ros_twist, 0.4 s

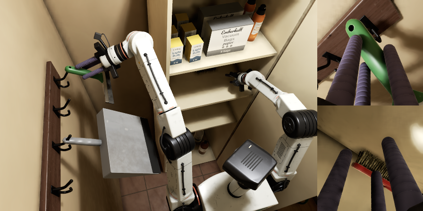R 708 -291 1255, 72 5 -69, -69 5 -72, 49. L 549 518 1706, 2 94 -35, 88 -18 -44, 36. Camera -83 365 2333, 54 -12 -83, -24 -97 -1

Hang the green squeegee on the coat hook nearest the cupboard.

right_twist: {linear: {x: 0.000, y: 0.000, z: 0.000}, angular: {x: 0.00, y: 0.00, z: 0.00}}
right_gripper: {position: 0.049}
left_twist: {linear: {x: 0.001, y: 0.015, z: -0.017}, angular: {x: 0.00, y: 0.00, z: 0.00}}
left_gripper: {position: 0.027}
